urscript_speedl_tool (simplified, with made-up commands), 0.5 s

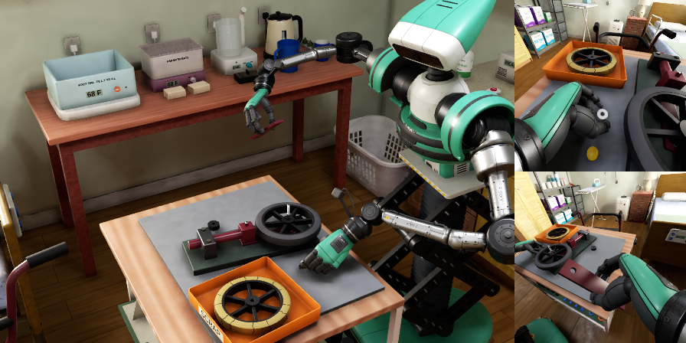R 13 858 1750, 37 77 -53, -81 -1 -59, 31, tips 15 23 124, 24 68 125, 6 69 125, -10 43 56, -22 42 51. L 115 1025 1270, -54 77 35, 54 0 84, 17, tips 15 -24 124, 16 -69 125, 6 -43 74, -10 -41 66, -21 -39 59. Base. Camera 1053, -1 50 86, 100 2 0

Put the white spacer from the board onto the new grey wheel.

right: speedl(in_tool([0.000, 0.000, 0.000, 0.00, 0.00, 0.00]), a=5)
right: rq_move(214)
right: set_thumb([0.000, 0.000, 0.000])
right: set_index([0.000, 0.000, 0.000])
right: set_middle([0.000, 0.000, 0.000])
right: set_ring([0.000, 0.000, 0.000])
right: set_little([0.000, 0.000, 0.000])
left: speedl(in_tool([-0.003, 0.000, 0.004, 0.00, 0.00, 0.00]), a=5)
left: rq_move(230)
left: set_thumb([0.001, -0.013, -0.004])
left: set_index([0.001, 0.013, -0.003])
left: set_middle([0.000, 0.001, -0.002])
left: set_ring([0.000, 0.000, -0.002])
left: set_little([0.000, 0.000, -0.002])
set_base([0.000, 0.000, 0.000])
